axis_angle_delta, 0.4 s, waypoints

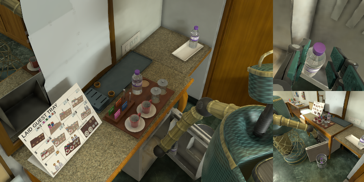R 634 35 308, 50 -63 -59, -78 -63 0, 41. Base. Camera -419 646 2178, 64 -21 -74, -30 -95 0

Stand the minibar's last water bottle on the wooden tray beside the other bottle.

position: 3.2 -4.3 -3.4; rotation: 0.88 0.06 0.46 0.3
base: 0.0 0.0 0.0
